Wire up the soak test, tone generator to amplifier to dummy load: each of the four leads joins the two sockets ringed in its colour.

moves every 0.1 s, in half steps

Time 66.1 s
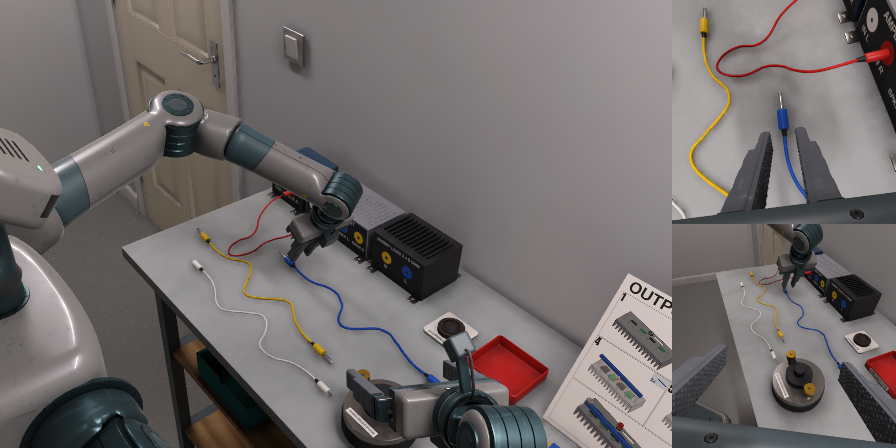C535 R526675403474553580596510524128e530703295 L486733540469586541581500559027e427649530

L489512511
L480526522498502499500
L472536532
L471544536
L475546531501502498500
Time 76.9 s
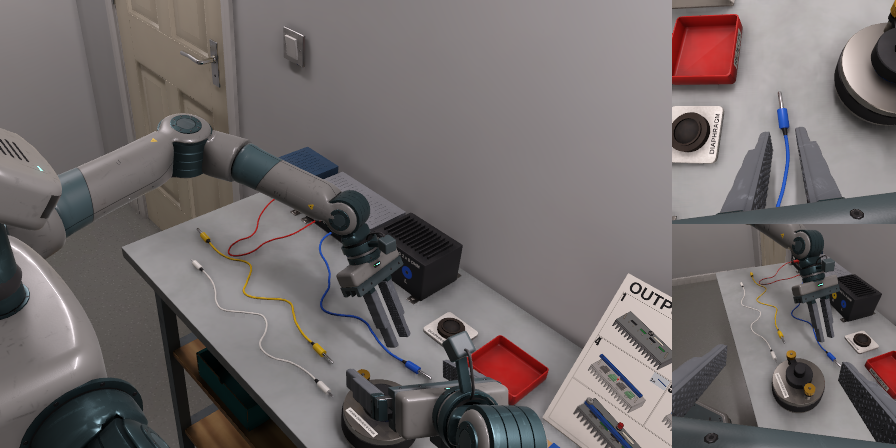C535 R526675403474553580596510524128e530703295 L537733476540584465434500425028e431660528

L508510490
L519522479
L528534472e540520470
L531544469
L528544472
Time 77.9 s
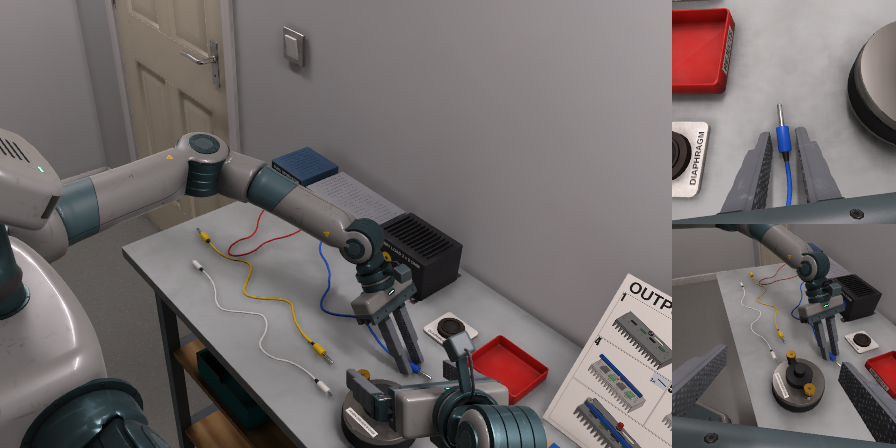C535 R526675403474553580596510524128e531703295 L544744469540584465434500425028e439666521

hold
L498498499500500500473
hold
hold
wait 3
L497488501
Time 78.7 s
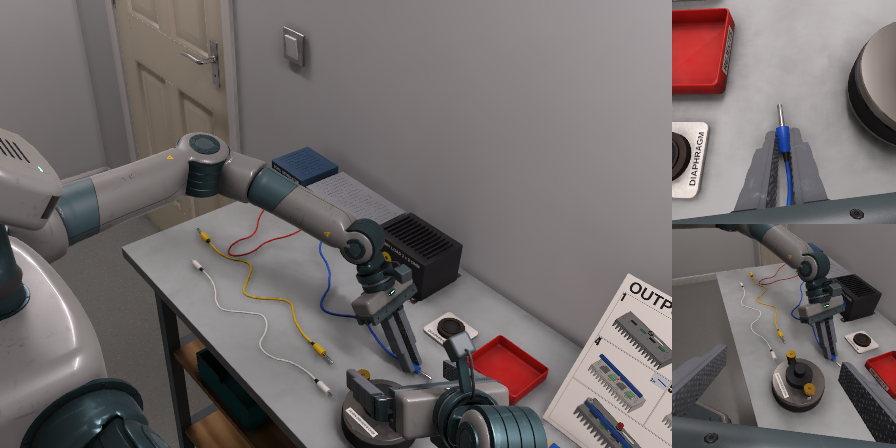C535 R526675403474553580596510524128e530703295 L544744469540584465434500425014e439666521

L497474503500498500500
L494454509500490500500
L492438514500480500500
L489426522500468500500
L486422529500460500500
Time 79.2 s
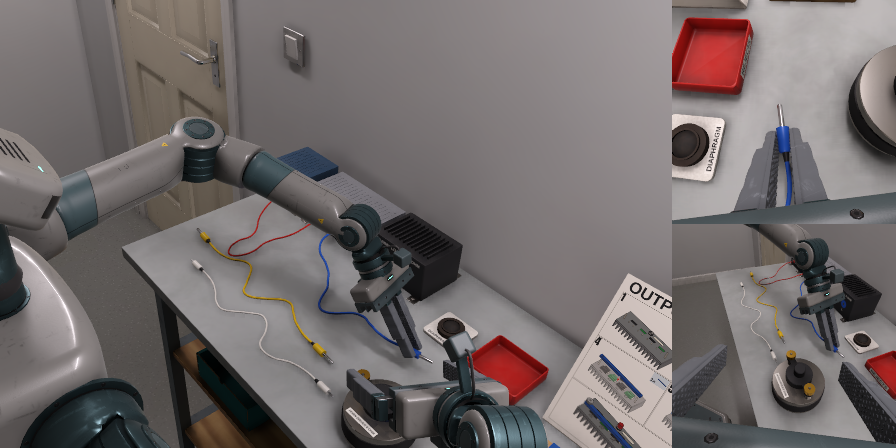C535 R526675403474553580596510524128e530703295 L543735472544584470444500417014e437659523

L486422535500454500500
L485426539500452500500
L485432544500452500500e479422505
L483442549500452500500
L481452555500452500500
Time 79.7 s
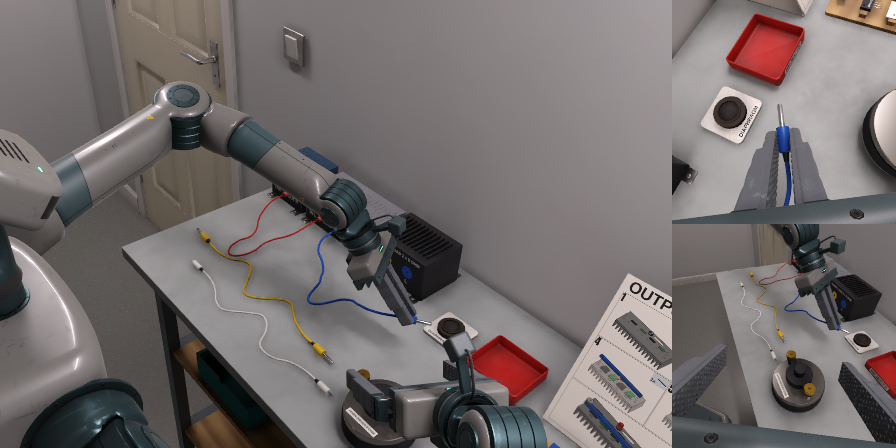C535 R526675403474553580596510524128e530703295 L541721480552584486473500404014e432643525

L478462562500452500500
L475474570500452500500
L474484576500452500500
L474494578500452500500
L473502580502450501500e487488506
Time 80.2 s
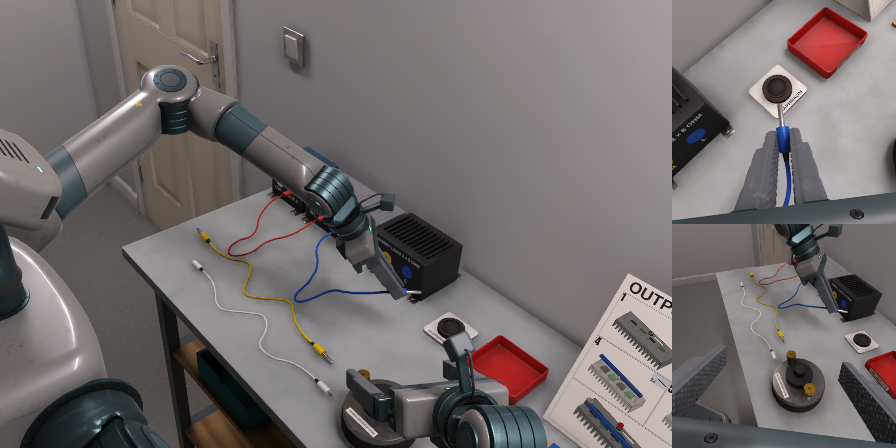C535 R526675403474553580596510524128e531703295 L536717494554584503506500400014e427636527

L474514578502450501500e492494503
L474522571502452501500e499504502
L476536566500452500500e506516500
L478546562500452500500e511526500
L481556559500452500500e519534497
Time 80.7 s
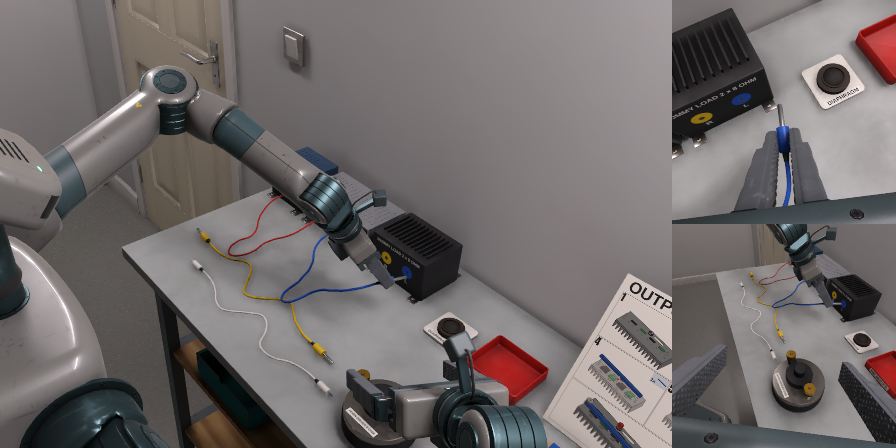C535 R526675403474553580596510524128e530703295 L532724508549585521539500408014e426637528

L486558557500452500500e527538491
L500552549502456501500
L514540542500460500500
L523524535502472501500
L522512526501482498500
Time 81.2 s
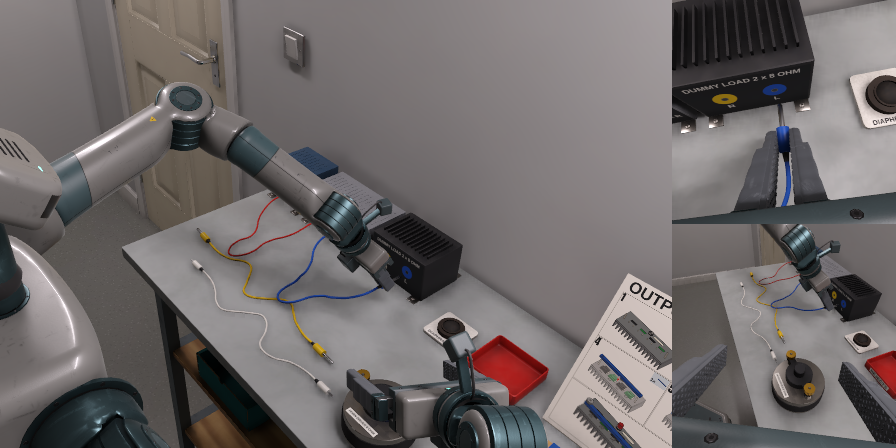C535 R526675403474553580596510524128e530703295 L533733517541585533562500422014e432643525

L515504517
L507500509501496498500
L500498504
hold
hold
L501498503
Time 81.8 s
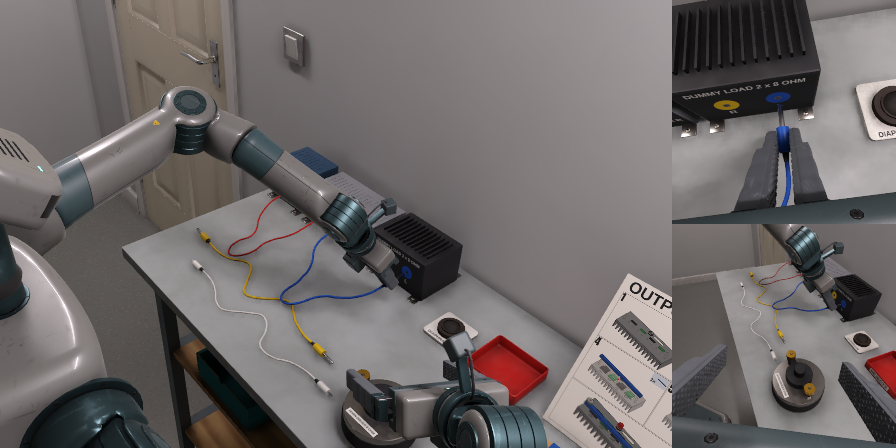C535 R526675403474553580596510524128e530703295 L535733519541585535565500424014e434644524

L505498509
L510498513
L516498515
L521496519
L527496524
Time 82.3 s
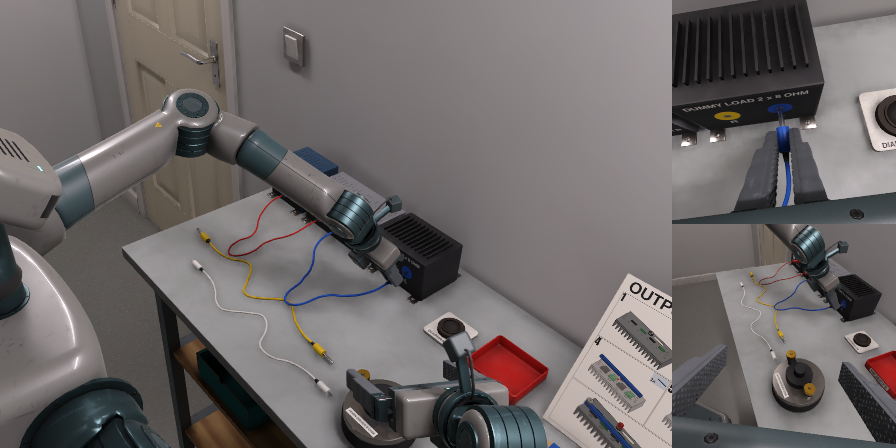C535 R526675403474553580596510524128e530703295 L538733522540585535565500424014e435645524

L530496527
L532496528501500498500
L530496527
L528496526e516506487
Le513504490
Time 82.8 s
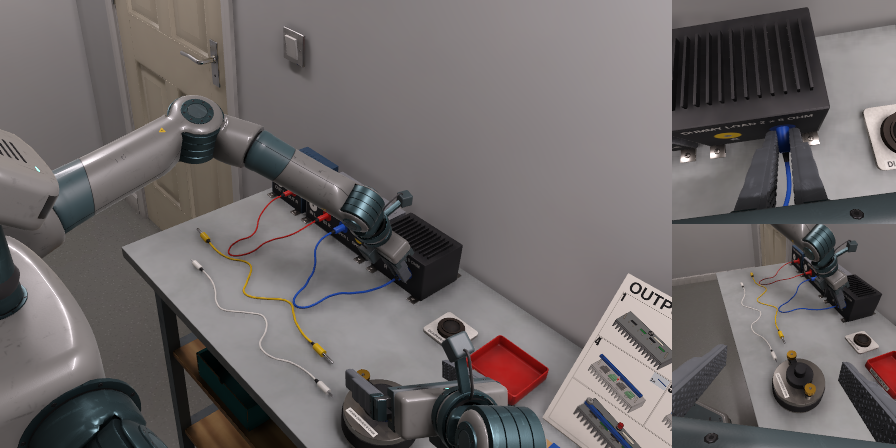C535 R526675403474553580596510524128e530703295 L542733525539586534565500424014e438648521

hold
L510496513
L506496507
L499498502
L494498498
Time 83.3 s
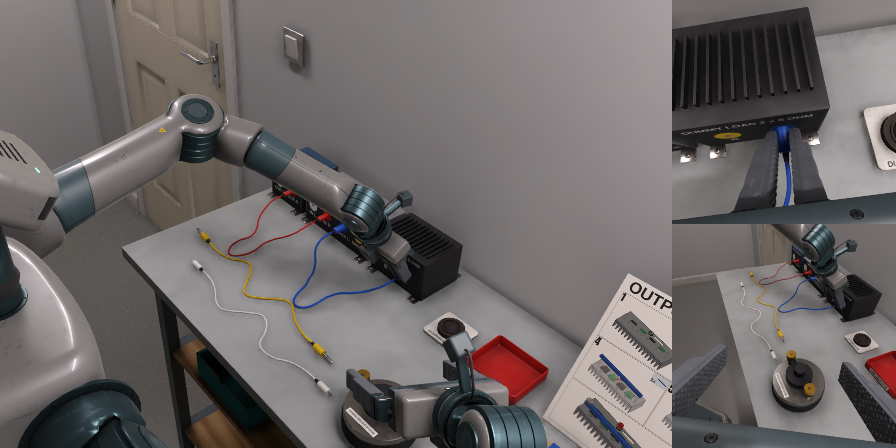C535 R526675403474553580596510524128e531703295 L542733525539585534565500424014e438647521

L493498497
hold
hold
hold
L496496499
L498498499500500500514
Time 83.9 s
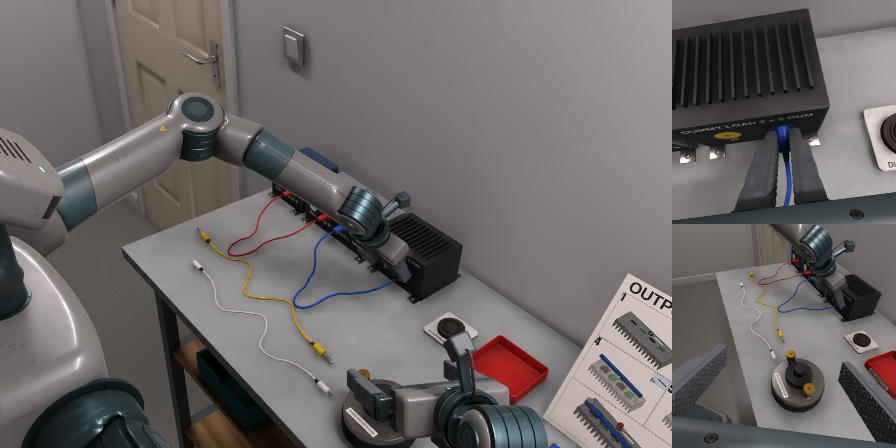C535 R526675403474553580596510524128e531703295 L542733525541585535565500424014e437647522

hold
hold
hold
L497496501
L494488498
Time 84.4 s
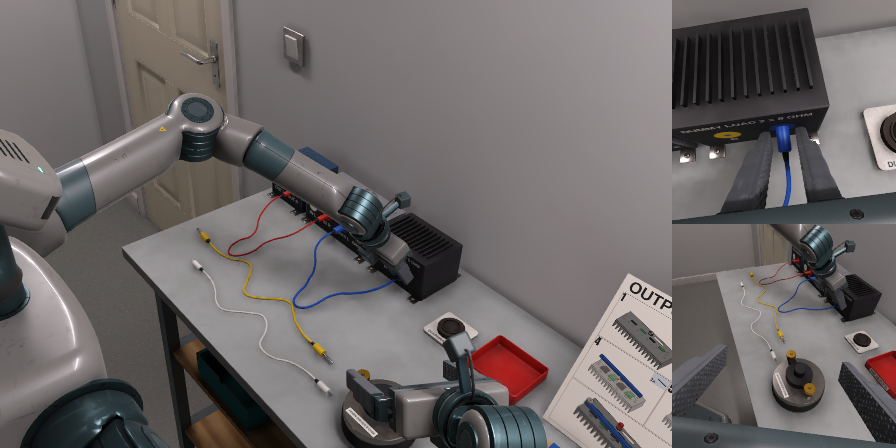C535 R526675403474553580596510524128e531703295 L542733525540585535565500424028e437647522

L486474492500502500500
L473452481500506500500
L460436471500512500500
L450430463500526500500
L447434460498538499500e437452533
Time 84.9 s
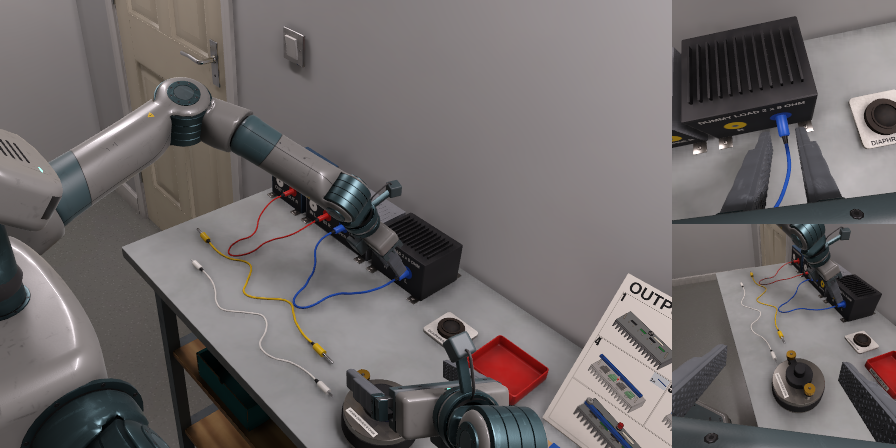C535 R526675403474553580596510524128e531703295 L537724520543584531558500418028e432640525

L445444459497546501500
L445454459497548501500
L444466457499550502500
L444474457499550502500
L442482456499550502500
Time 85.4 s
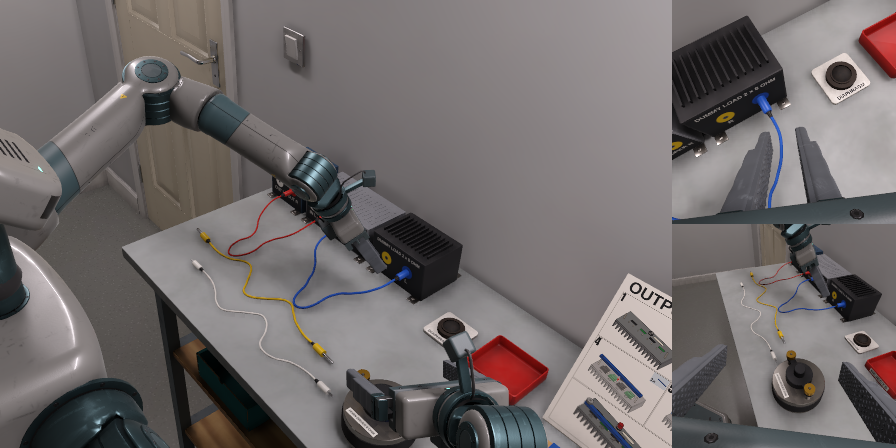C535 R526675403474553580596510524128e530703295 L526716512551585515528500404028e417634532

L440490455499550502500
L438494454499550502500e443500525
L437498454499550502500e446504524
L438500454499550502500e449504521
L438506454499550502500e453512520
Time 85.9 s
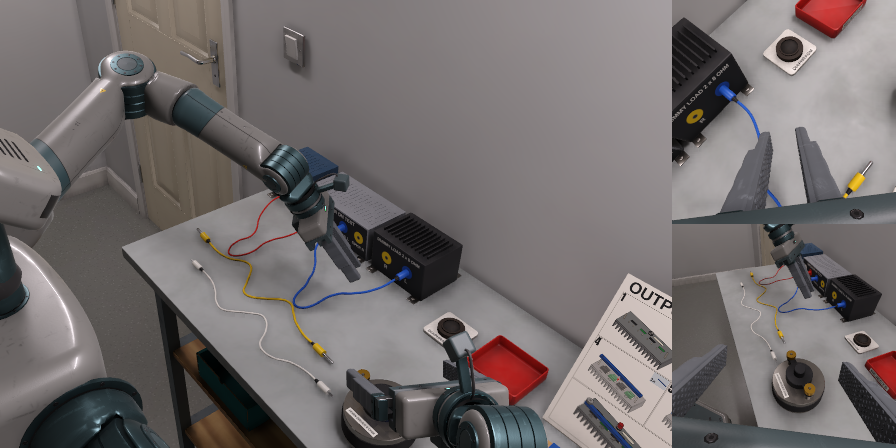C535 R526675403474553580596510524128e530703295 L514715503552586497493501400028e405634537

L442510456499550502500e459518518
L444516457499552502500e466524517
L447522460499552502500e470530516
L449528461499552502500e474536516
L450534463499550502500e482540512
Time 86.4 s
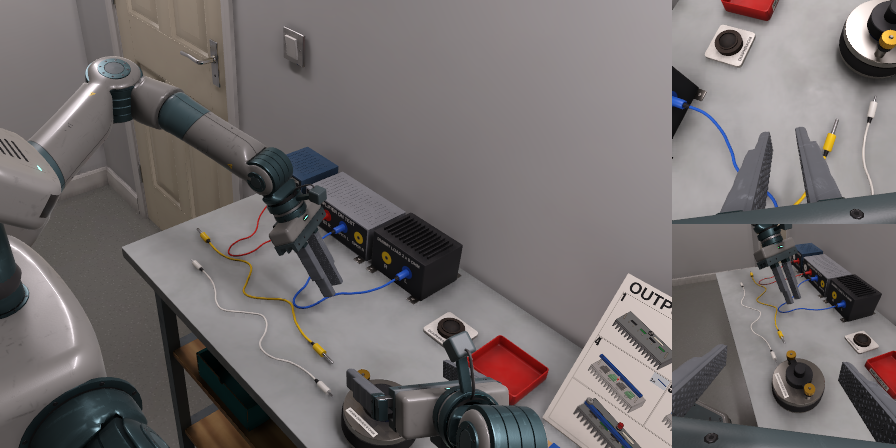C535 R526675403474553580596510524128e530703295 L504719494546586480459500409028e398638540

L454540465499550502500e489546511
L455546467499550502500e494546509
L459550469500550500500
L462550472500546500500
L466546476500542500500
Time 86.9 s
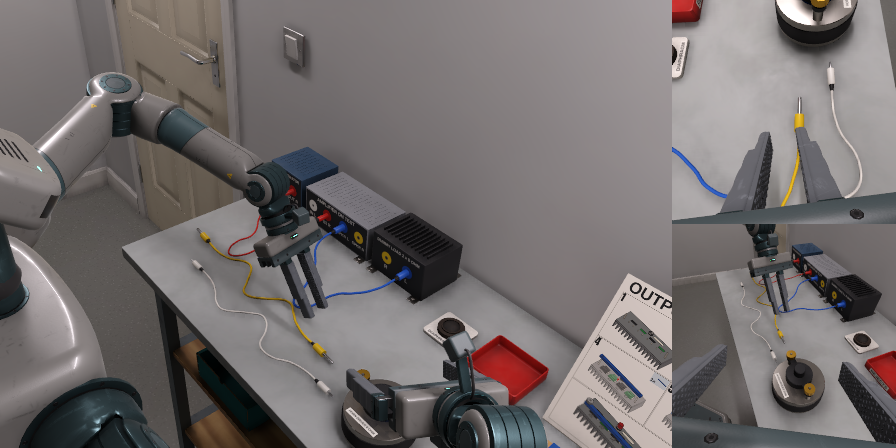C535 R526675403474553580596510524128e530703295 L496729488536587466431500427028e396647542

L473536481500532500500
L480526486500522500500
L488514491500512500500
hold
L496500499
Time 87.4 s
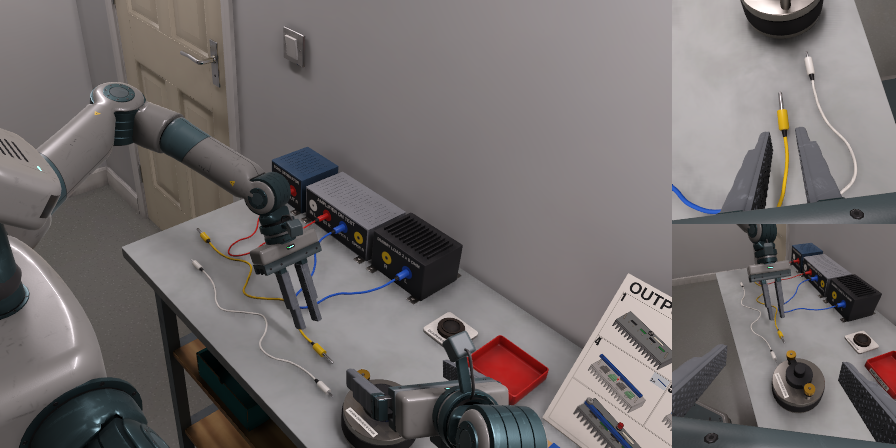C535 R526675403474553580596510524128e530703295 L493733486531587461422500437028e396652543

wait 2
L501502496
L506510490502502501500
L514524480
L522536470
L523544468500502500500
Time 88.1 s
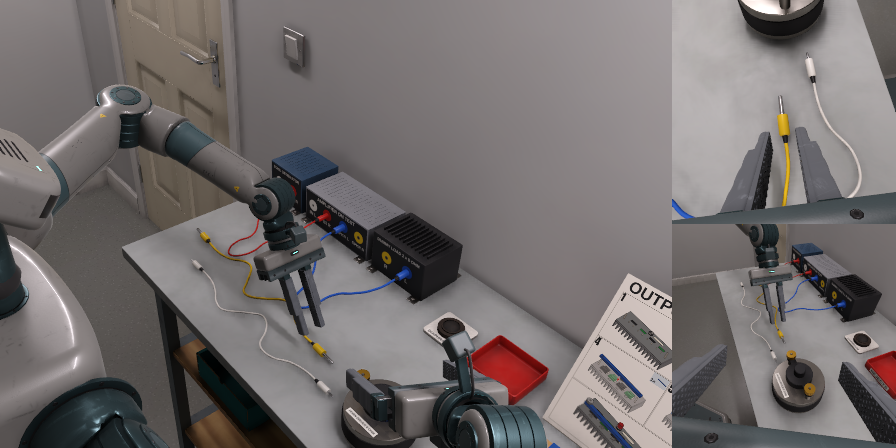C535 R526675403474553580596510524128e530703295 L496736483531587461422500438028e400653542

L520546471
L512538481
L504530489
L500518496
hold
